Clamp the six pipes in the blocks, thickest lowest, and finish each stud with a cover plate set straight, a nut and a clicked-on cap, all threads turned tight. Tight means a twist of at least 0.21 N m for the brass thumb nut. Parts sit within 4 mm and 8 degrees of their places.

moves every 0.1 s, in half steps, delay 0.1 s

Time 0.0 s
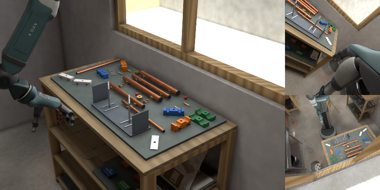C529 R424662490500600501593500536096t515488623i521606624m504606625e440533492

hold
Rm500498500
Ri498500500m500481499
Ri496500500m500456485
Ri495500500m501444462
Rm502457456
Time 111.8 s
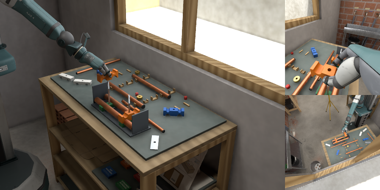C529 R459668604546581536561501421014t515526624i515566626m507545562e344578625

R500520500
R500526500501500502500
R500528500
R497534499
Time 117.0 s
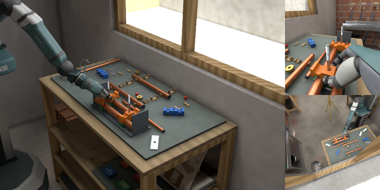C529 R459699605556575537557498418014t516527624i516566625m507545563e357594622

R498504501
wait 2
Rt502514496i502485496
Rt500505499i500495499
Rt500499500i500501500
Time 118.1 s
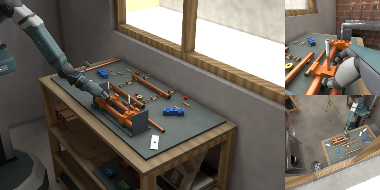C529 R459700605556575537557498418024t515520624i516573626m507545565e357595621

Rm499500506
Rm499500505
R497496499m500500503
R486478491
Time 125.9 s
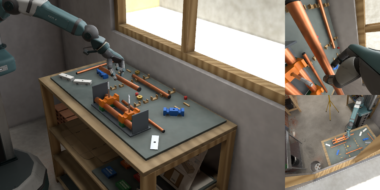C529 R471673607518582446580519556008t515529624i517560625m506545563e358594629

R483492403491500514500
R487512419492500511500
R490518442496500509500
R493514470
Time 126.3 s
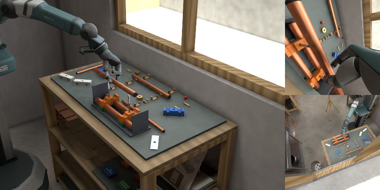C529 R468670588510581442578530555008t515529624i517560625m506545563e358597622

hold
hold
R499498498
hold
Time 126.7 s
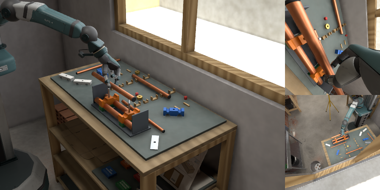C529 R467672585508580441577532554008t515529624i517560625m506545563e359599620

hold
R500518500501502497500
R500536500501504497500
R500550500502504499500
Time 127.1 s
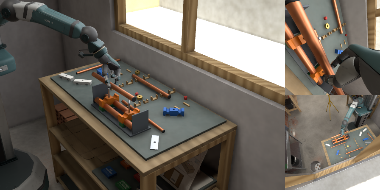C529 R467674585509580441578531554008t515529624i517560625m506545563e359599620

R502552499502504499500t502514496
R501558502501502497500
R501564502
R500562500
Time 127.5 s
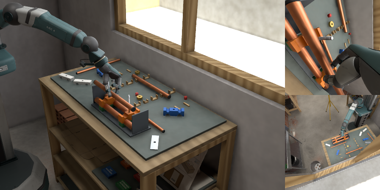C529 R467685584508581442580530553008t516529624i517560625m506545563e361603619

R498556501
R498540501
R499524503
R500510500
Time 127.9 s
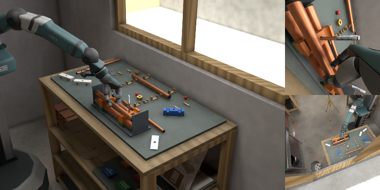C529 R467697585508581442580530553008t516529624i517560625m506545563e364609619

hold
hold
R500500500t502511497i501489496
Rt501504499i500496499
Rt500499500i500501500
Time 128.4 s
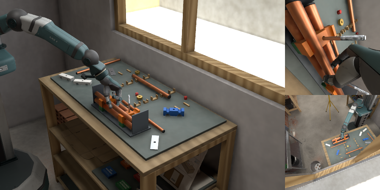C529 R467698585509581442580529553008t516529624i517560625m506545563e364610619

Rt500497500i500503500
Rt500495500i500505500
Rt500493500i499510500m500498503
Rt500496500m500499506
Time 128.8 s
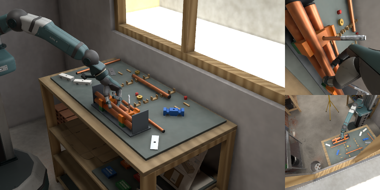C529 R467698585509581442580529553014t516525624i517564625m506545563e364610619

Rt500499500i499505500
R498496501m500500506
R497474508m500500506
R497446520500498500500t499501500
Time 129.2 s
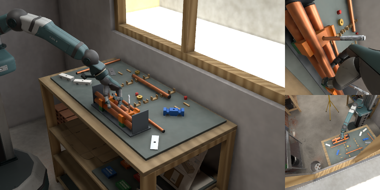C529 R467698585509581442580529553020t516522624i516570626m506544570e364609619

R494420532500496500500
R492406545502496499500
R490408562504498500500m500500501
R485422575507500501500
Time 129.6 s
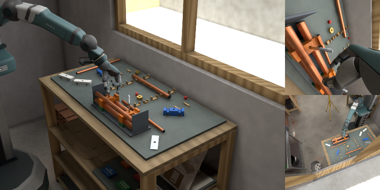C529 R466681593511581443579528555019t515523624i516571626m506544574e360599622

R484442590509500500500
R482456600511502499500
R482468607512502498500
R482474607512502498500
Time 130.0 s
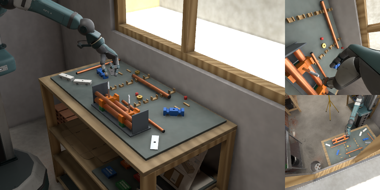C529 R463669612511585448579524556019t515523624i516571626m507544574e354588630

R481480610512502498500
R480486612513502500500
R480496612513502500500
R481502614513502500500
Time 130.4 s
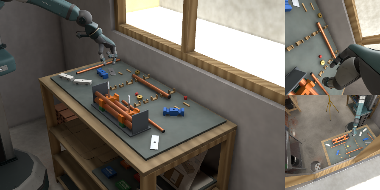C529 R459666635512589456580517557019t515523624i516571626m507544574e349582638

R482506611513502500500
R482512611513500500500
R480518612514500502500
R480520612513500502500
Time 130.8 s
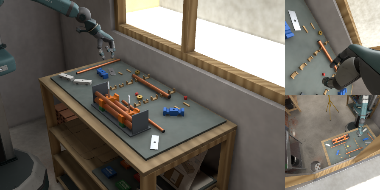C529 R455668658512593465581512558019t515523624i516571626m507544574e347580646

R480520612513500502500
R482520611514500502500
R482520611514502502500
R479520610513500502500
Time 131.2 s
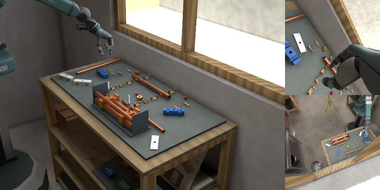C529 R451672682510596474581507559019t515523624i516571626m507544574e347581654

R479520610513500502500
R479518610513502502500
R481520610514502504500
R482520611514502504500
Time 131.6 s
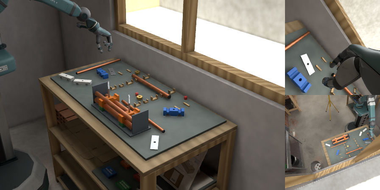C529 R447676705508598483581504559019t515523624i516571626m507544574e348585663

R479522610514502504500
R479520610512502505500
R479520610512502505500
R481520610512502505500
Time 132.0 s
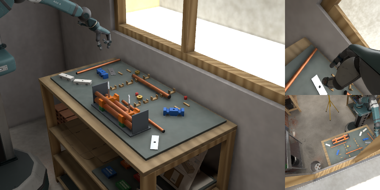C529 R443681728503600492582502558019t515523624i516571626m507544574e349591672

R481520610512502505500
R481520605512502505500
R483516588511502503500
R487512566508502503500
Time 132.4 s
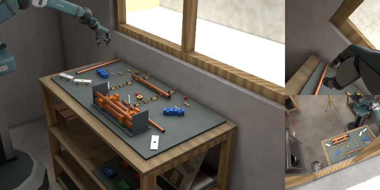C529 R440685750499600500582501557019t515523624i516571626m507544574e350602682

R492506536505502502500
hold
hold
hold
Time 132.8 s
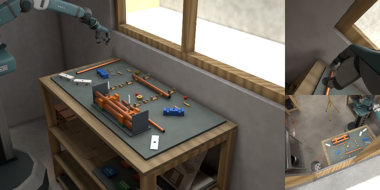C529 R439686757498600503583500556019t515523624i516571626m507544574e350607686

hold
B504500500
B512500500
B522500500
B531500500
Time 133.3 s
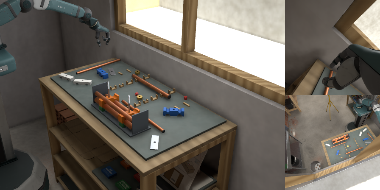C529 R439686756498600503583500556019t515523624i516571626m507544574e351606685

B539500499
B546500499
B553500499
B559500500
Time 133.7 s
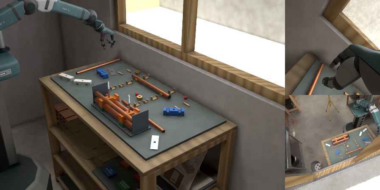C529 R449686743498600503583500556019t515523624i516571626m507544574e361606672

B564500500
B568500499
B571500499
B572500499
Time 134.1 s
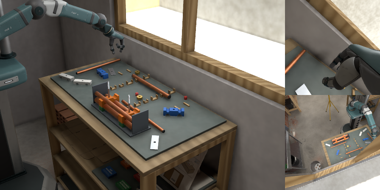C529 R465686721498600503583500556019t515523624i516571626m507544574e376606651

B572500500
B571500499
B569500499
B566500499
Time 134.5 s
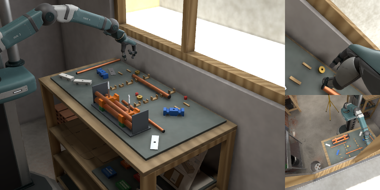C529 R483686696498600503583500555019t515523624i516571626m507544574e394606626

B562500500
B557500500
B551500499
B544500499
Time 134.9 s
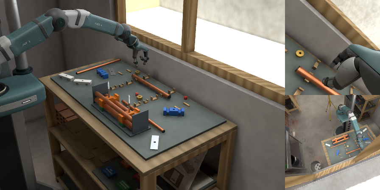C529 R499686674498600503583500555019t515523624i516571626m507544574e410606604

B536500500
B527500500
B519500500
B509500500
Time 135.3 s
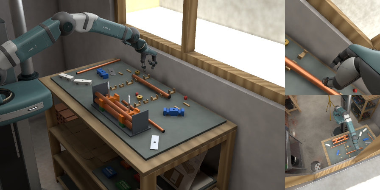C529 R508686661498600503583500555019t515523624i516571626m507544574e419606591

hold
hold
R498516501499498498500t500498500i499502500 B500500500
R500534500499496498500
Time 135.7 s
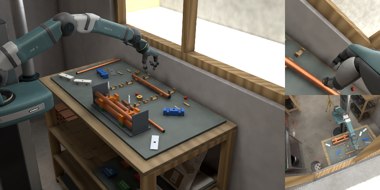C529 R510686660498600503583500555019t515523624i516571626m507544574e421606589

R499554503497496499500
R499562503496494497500
R498556501496494497500
R498540501
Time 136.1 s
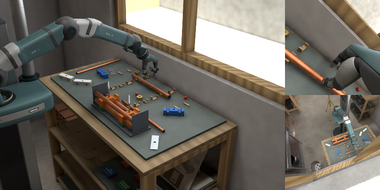C529 R510697660499600501582500558022t515521624i515572626m507544574e422612591

R499520503499498498500
hold
hold
hold
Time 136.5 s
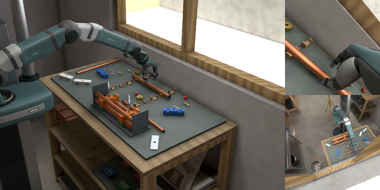C529 R510702660500600500580500560022t515521624i515572626m507544574e423615592

hold
R501516497
R502532495
R502540495
R501534497
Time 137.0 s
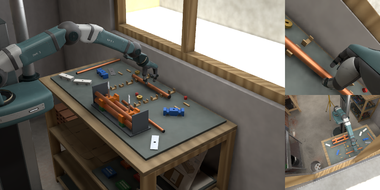C529 R510705660500600500580500559022t515521624i515572626m507544574e424617592

R500518500
hold
R500500500
hold
